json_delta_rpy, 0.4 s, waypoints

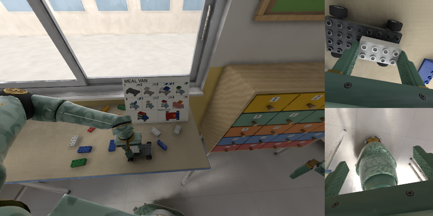R 295 -440 202, -16 1 -99, -76 -64 12, 110. L 369 215 62, 1 0 -100, -29 96 -1, 62. Base. Camera 161 16 614, 68 14 -72, 20 -98 0

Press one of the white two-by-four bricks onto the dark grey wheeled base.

{"right": {"position": {"x": 0.1, "y": -0.1, "z": -0.1}}, "left": {"position": {"x": -0.5, "y": -0.2, "z": -1.6}, "rotation": {"roll": -0.1, "pitch": -0.1, "yaw": -0.5}, "grip": 0.48}, "base": {"forward": 0.0, "left": -0.1, "turn_left": 0.0}}
